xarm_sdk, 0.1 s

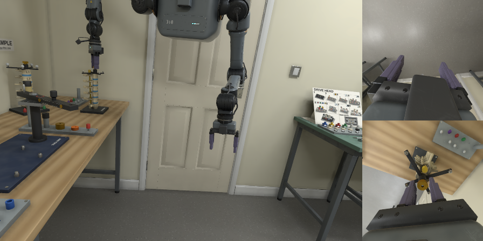R 63 -536 1097, 0 0 -100, -59 -81 0, 35. L 272 301 841, 0 11 -99, -5 -99 -11, 94. Base. Camera 1177 339 1213, -92 -25 -29, -29 95 11
right.set_servo_cartesian([63.4, -535.5, 1097.2, -179.9, 0.4, -36.0])
right.set_gripper_position(313)
left.set_servo_cartesian([272.4, 301.2, 841.2, -173.9, 0.1, -2.9])
left.set_gripper_position(850)
base.move(0.0, 0.0, 0.0)

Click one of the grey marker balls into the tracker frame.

right.set_servo_cartesian([63.4, -535.7, 1097.2, -179.7, -0.1, -10.0])
left.set_servo_cartesian([272.7, 301.2, 841.3, -173.9, 0.1, -2.9])
base.move(0.1, 0.0, 0.0)
